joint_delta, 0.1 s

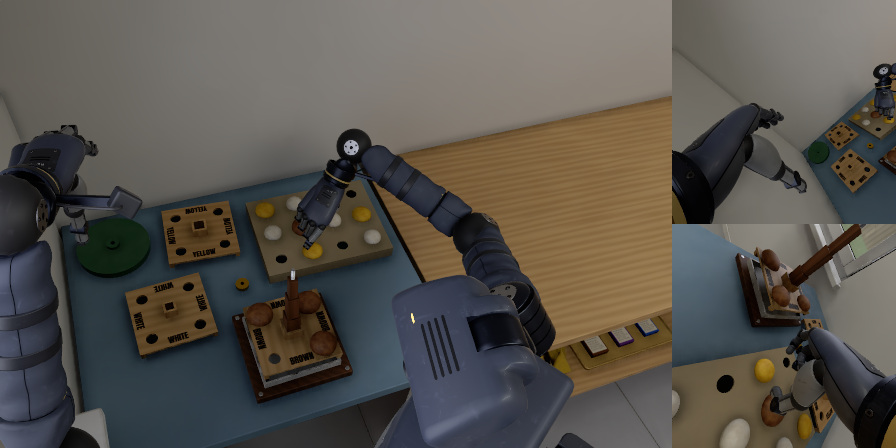R joints 44 49 -27 79 95 -96 -90, 539 -325 89, 20 6 -98, -22 97 1, 38, tips 15 10 114, 15 83 115, 6 43 74, -10 40 66, -22 39 59. L joints 108 26 -34 72 81 -99 4, 550 140 594, 24 -24 -94, -67 67 -34, 96, tips 15 12 123, 21 -106 124, 4 -106 125, -13 -107 122, -28 -104 102. Torso joints 703. Base. Camera -2 390 1199, 36 -53 -77, -78 -63 7

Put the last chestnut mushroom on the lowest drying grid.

R570450471352458484417500t500500500i500500500m500500500r500500499l501501499 L500500500500501500500500 B500500500
